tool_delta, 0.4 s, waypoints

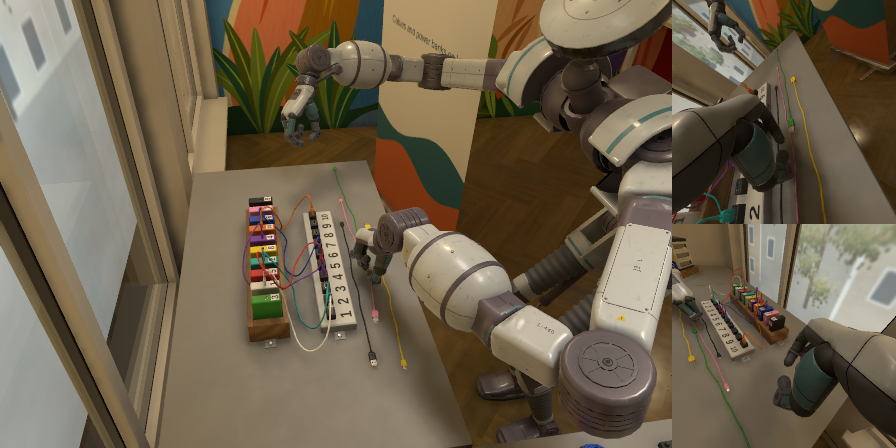R -85 744 1333, 23 92 -31, -72 -5 -70, 9, tips 24 37 133, 26 79 135, 8 55 93. L 74 858 905, -18 98 -5, 36 2 -93, 4, tips 24 -41 133, 26 -76 135, 8 -54 93. Base. Camera 880, 0 61 79, 100 0 0

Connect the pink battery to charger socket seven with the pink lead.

R500500500500500500501t500499500i500500500m500500500 L503503500495505449499t501500500i500500500m500500500 B500500500
